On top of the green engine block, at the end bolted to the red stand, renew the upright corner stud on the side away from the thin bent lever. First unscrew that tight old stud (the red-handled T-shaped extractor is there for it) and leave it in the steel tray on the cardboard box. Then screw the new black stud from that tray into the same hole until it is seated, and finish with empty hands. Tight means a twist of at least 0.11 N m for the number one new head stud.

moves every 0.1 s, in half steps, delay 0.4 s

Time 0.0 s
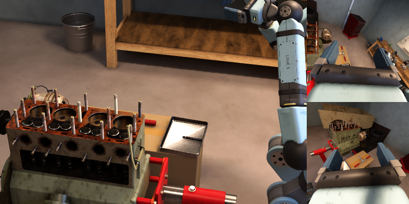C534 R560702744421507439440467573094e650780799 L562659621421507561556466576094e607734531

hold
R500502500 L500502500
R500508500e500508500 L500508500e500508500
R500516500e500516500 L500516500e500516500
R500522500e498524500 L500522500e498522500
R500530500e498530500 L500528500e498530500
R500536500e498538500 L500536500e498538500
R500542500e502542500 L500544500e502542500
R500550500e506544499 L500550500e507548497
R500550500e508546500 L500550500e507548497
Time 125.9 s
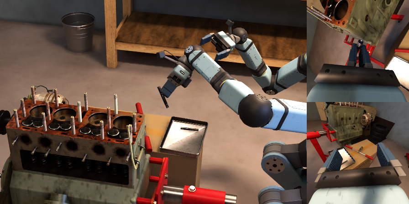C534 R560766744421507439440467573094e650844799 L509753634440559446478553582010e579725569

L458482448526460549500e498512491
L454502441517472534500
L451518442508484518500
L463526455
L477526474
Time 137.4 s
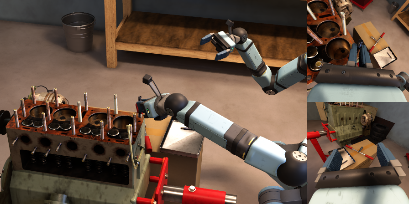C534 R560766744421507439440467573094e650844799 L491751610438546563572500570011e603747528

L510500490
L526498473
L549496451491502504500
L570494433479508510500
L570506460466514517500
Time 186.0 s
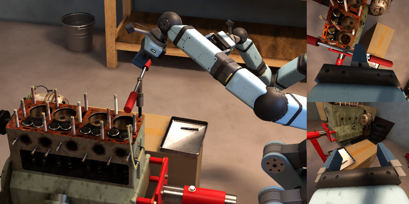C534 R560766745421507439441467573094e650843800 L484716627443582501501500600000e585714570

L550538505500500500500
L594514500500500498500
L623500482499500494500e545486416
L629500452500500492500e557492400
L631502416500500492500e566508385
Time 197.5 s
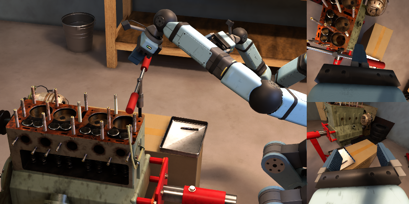C534 R560766745421507439441467573094e650843800 L480719633443582501501500600000e582714576

L593516506500500498500
L623502488499500494500
L636502460500502490500e557490400
L638502420500500490500e569502382
L631502389500498492500e577520373
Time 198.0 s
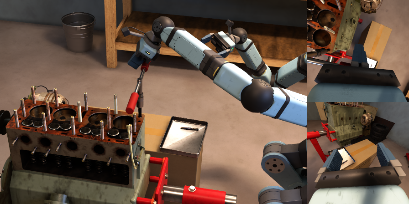C534 R560766745421507439440467573094e650843800 L488730642442582500501500600000e582716572

L595504363e578536378
L557504342e575548389
L509504328e562550411
L468504329500500498500e544544438
L423506336500496500500
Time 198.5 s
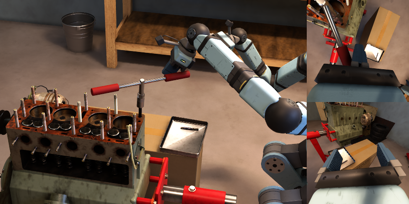C534 R560767745421507439440467573094e650843800 L516731622447585501502500600000e599718544

L385508350499490504500
L354508388498488508500
L346508428497490512500
L391508464e457490546
L443518490
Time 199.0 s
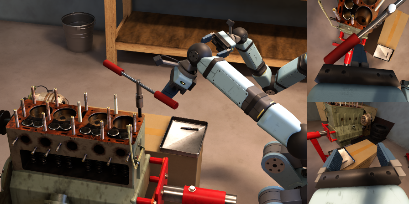C534 R561766745421506439441467573094e650843800 L506731588447584504506499600000e606728532

L466520488
hold
L473514492
L491482504
L511446525
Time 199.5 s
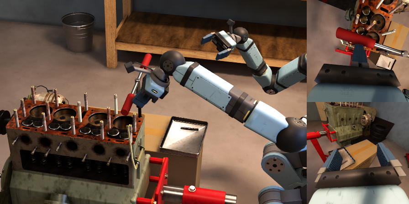C534 R561765745421506439441466573094e650843800 L488729580443582503504499600000e599726539

L516438575
L517448618e478456555
L496472638e465458574
L475492642e451468592
L454502644e446476609
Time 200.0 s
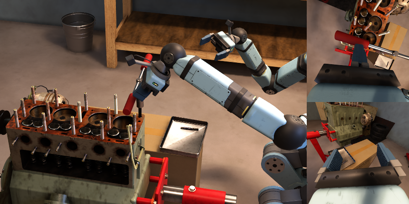C534 R560766744421507439441466573094e650843800 L490721588443582502502500600000e598722543

L445506639
L446524623
L454542598
L476554556
L502556521
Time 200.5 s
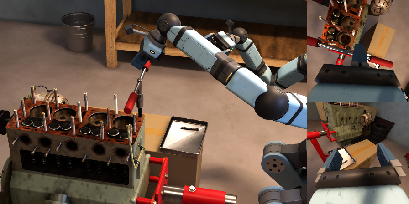C534 R560766744421507439441467573094e650843800 L483717627443582501502500600000e585713570

L536538506
L563514510
L585500504500500498500
L598502491499500494500e536484436
L600504473500500492500e542488429
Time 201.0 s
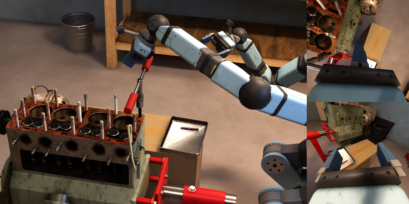C534 R560766744421507439440467573094e650843800 L480730642442582501502500600000e580717578

L608502456500500492500e546498422
L610502436500500492500e552506411
L599502421
L580502407499498494500
L568502394
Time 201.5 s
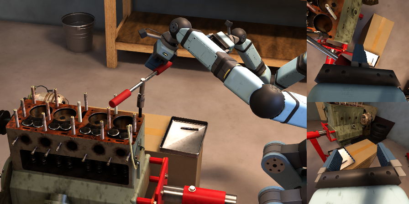C534 R559767745421507439440467573094e650844800 L502731638445583501502500600000e589714561

L544502383
L521502374
L497504372e545532442
L479504371e536528455
L456506365500492500500e523526468
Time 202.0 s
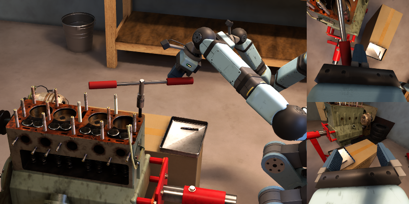C534 R560767745421507439440467573094e650843800 L518731617447585502503500600000e602720539

L436506369500490502500
L428506390
L428506415497488503500
L434508436
L435522451497490503500
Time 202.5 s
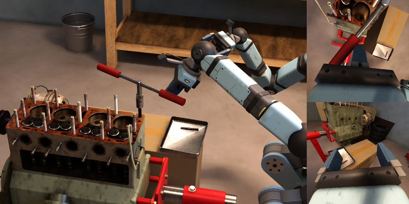C534 R561766745421506439441467573094e650844800 L512731593447585504507499600000e608727531

L442524457
L449524462
L458528468500494500500
hold
hold
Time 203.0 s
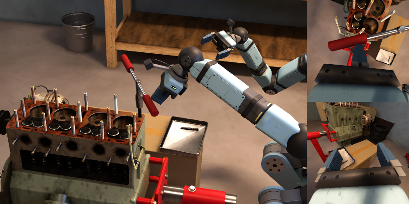C534 R561766745421506439441466573094e650844800 L502728584445583502504500600000e605727533

L469530473
L469530473
L465530472
L461530471
hold
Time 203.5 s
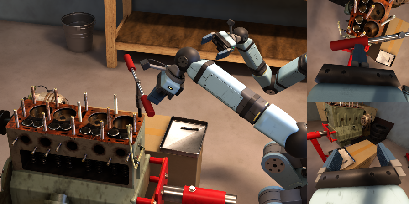C534 R561766745421506439441466573094e650844800 L500728583444583502504500600000e605727533

hold
hold
L463530472
L459530471500496500500
L461530473
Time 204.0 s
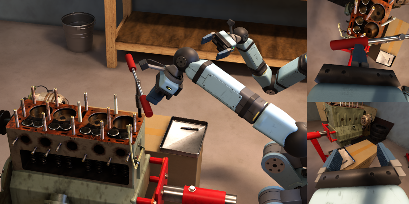C534 R561766745421506439441466573094e650844800 L499728583444583502503500600000e604727534

hold
hold
L463530473
L459530473498496500500
hold
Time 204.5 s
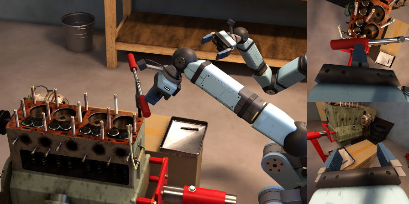C534 R561766745421506439441466573094e650844800 L498728583444583503503499600000e603727535

L465532474
hold
L469532475500496500500
hold
L466532476
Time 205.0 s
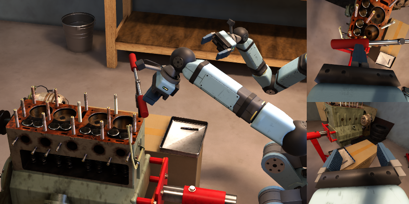C534 R561766745421506439441466573094e650844800 L497728582444583502503500600000e603727535

L460532475
L454532476
L455532474
hold
hold
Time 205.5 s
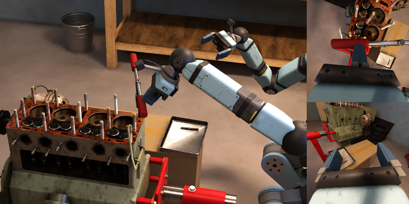C534 R561766745421506439441466573094e650844800 L496728582444583502503500600000e602727536

hold
L460534477
L454534478500498502500
hold
hold
hold
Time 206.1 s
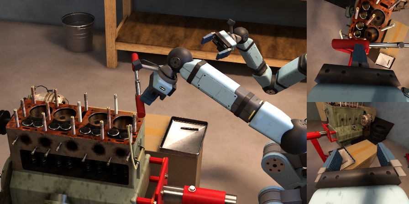C534 R561765745421506439441466573094e650844800 L494728582444583502503499600000e601727537

L478538481498498500500e503502495
L498538483498498498500
L507538487
L512536490
L508536492499500494500
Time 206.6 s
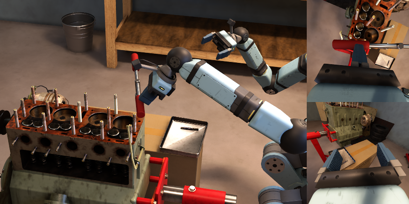C534 R561765745421506439441466573094e650843800 L495727581443582502502499600000e602726536

hold
hold
L495516495
L499508494
L511506494
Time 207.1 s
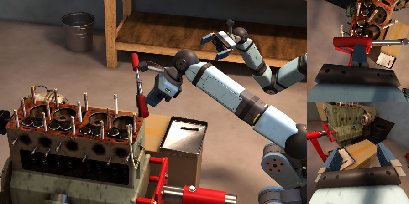C534 R560766745421507439441466573094e650843800 L498729581442582501502500600000e605727533

L524506495
L523514505
L515520516501500496500
L500520508
L488514497500500500500
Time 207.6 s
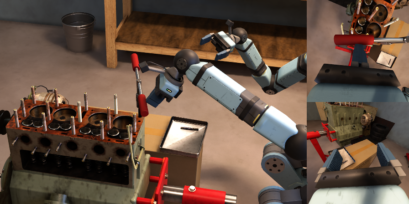C534 R560766744421507439440467573094e650843800 L501729580444583501502500600000e606728532

L477508491
L468502487500500502500
L466500488
L469500491500500502500
L475500494e491492512
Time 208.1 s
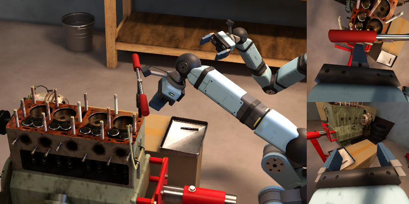C534 R560766744421507439441466573094e650843800 L500733581445584501502500600000e606729532

L480500496500500502500
L486498497
L484498497
hold
hold
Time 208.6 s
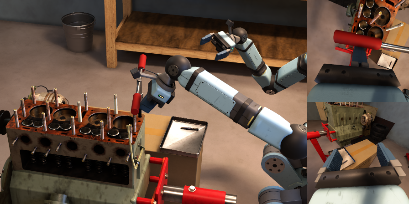C534 R560766744421507439441466573094e650843800 L493733579445583501502500600000e602728535

L482500496
L479500495501498504500
hold
L480500496
hold
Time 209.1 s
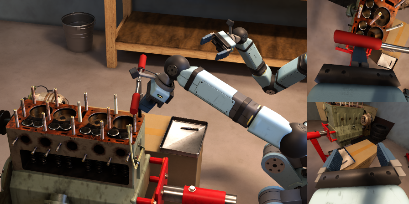C534 R560766744421507439441466573094e650843800 L493733579445583501503500600000e602728536

hold
L477500495
L472500496
hold
L475500494
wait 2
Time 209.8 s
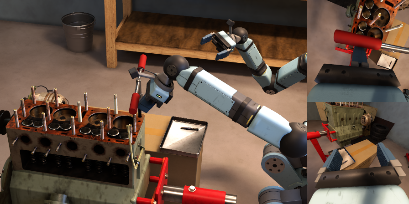C534 R561766744421507439441466573094e650843800 L492733579445583502503500600000e601728536

L470500496
L466500495
L466500495
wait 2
L487500495
L507500497499496504500
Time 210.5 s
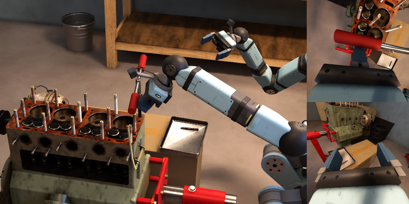C534 R561766744421507439441466573094e650843800 L491733579445584502503500600000e601728537

L516500499
L525500506502498500500
L527498508
L520498504500500500500
L510500502
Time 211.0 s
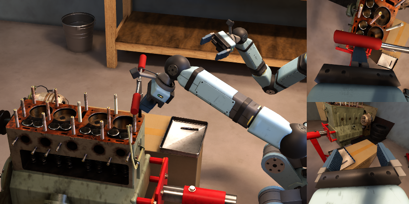C534 R560766744421507439440467573094e650843800 L494733579445583501502500600000e603728534

hold
hold
hold
L518498500500500500540
L538494502499500504540
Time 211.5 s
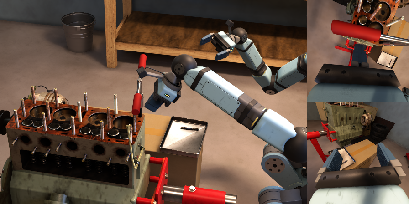C534 R560766744421507439440467573094e650843800 L498733580445583501502500600000e605729532

L547494520501500515540e533506472
L543498546501500525539
L525504571500502529500
L506508585500502527500
L496512591500500527500
L493512589500500527500e477488522
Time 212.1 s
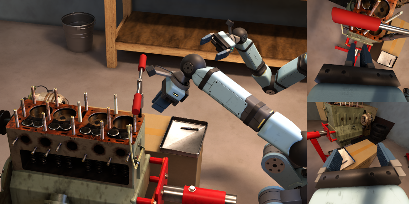C534 R560766744421507439440466573094e650844800 L506732584438579501501500600038e611730527

L471508567502502529500e474490525
L444508543502502527500e470498526
L432508520500500518500e467502528
L437502507500500508500e472498527
L451498502
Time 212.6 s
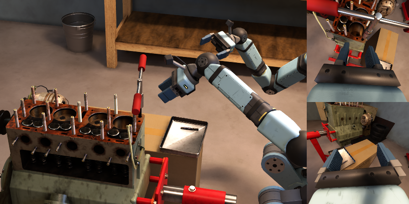C534 R560766744421507439440467573094e650843800 L507735607420560501502500600045e606729532

L466500499
L480500498
hold
hold
hold
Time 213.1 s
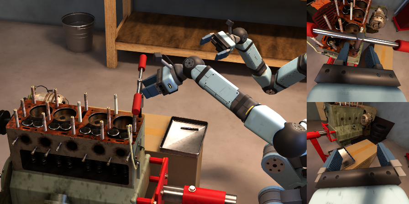C534 R560766744421507439441467573094e650843800 L491736611414550502503500600045e599729538

L500500500500500500460
L500500500500500500460
L500500500500500500460
L500500500500500500478
hold
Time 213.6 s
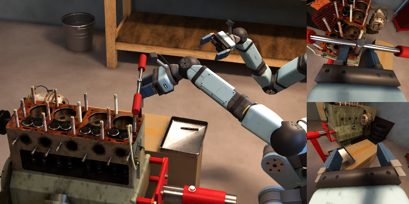C534 R560766744421507439440467573094e650843800 L490736611413550502503500600045e598729539

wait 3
L500486500
L500470500
L500456502
L510454502
L545452500496502501500e523482487
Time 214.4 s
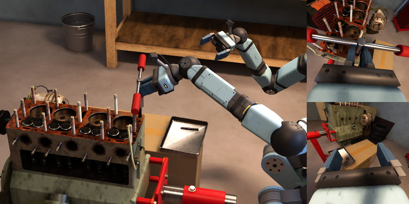C534 R560766744421507439440467573094e650843800 L490735611414550502503500600017e598728539

L584454498488508499500e541482470
L605462498474516498500e547488463
L605482498462520494500e545494465
L592498502459524493500e537496471
L576508510459526491500e527494481
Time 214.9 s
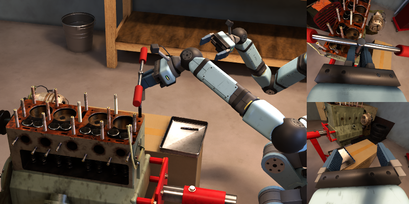C534 R560767744421507439440467573094e650843800 L496725611414551502504503600017e603724537

L541530529459526491500e501490504
L503552550459526491500e478486526
L481568561459528491500e462484541
L476568564459528493500e457486548
L476568564460528493500e454488551
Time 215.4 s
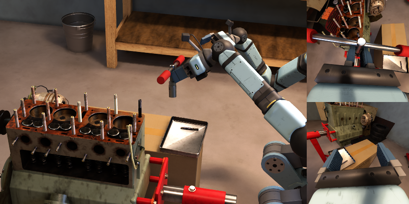C534 R560766744421507439441466573094e650843800 L520724612418557501526537589017e610723531

L475568566463530492500e454490553
L476568564463530492500e455492556
L476568564463532492500e456494560
L476568564463532490500e455496564
L476568564465532490500e455500566
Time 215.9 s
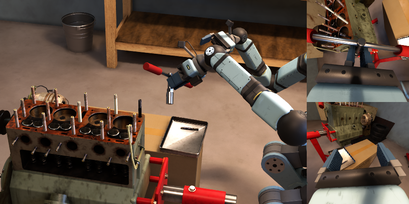C534 R560766744421507439440467573094e650843800 L514743629423564498551564558017e598719545

L478568565465532490500e456504568
L478566565465534490500e458508571
L476566564467534491500e460512573
L476566564467534491500e461516575
L476568564467534491500e463520576
